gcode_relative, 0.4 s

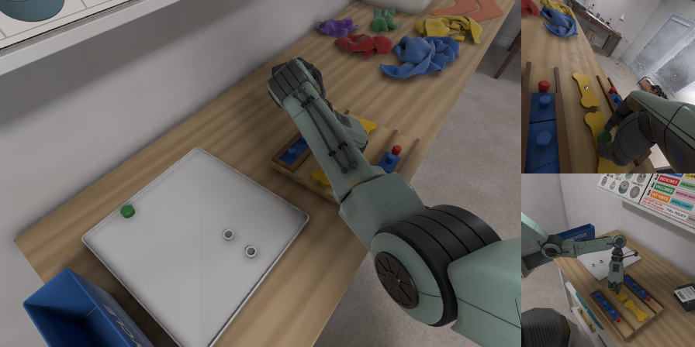R 575 -337 60, 0 0 -100, -63 -77 0, 12, tips 19 35 149, 21 80 151, 8 54 85, -13 50 74. Base. Camera 362 101 573, 47 -42 -78, -69 -72 -3

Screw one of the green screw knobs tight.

G91 G1 X0.1 Y-0.1 Z-0.3 A0.0 B0.0 C0.0 S15.6
M100 (thumb) -14.3 0.1 0.3
M100 (index) 12.9 -0.2 0.3
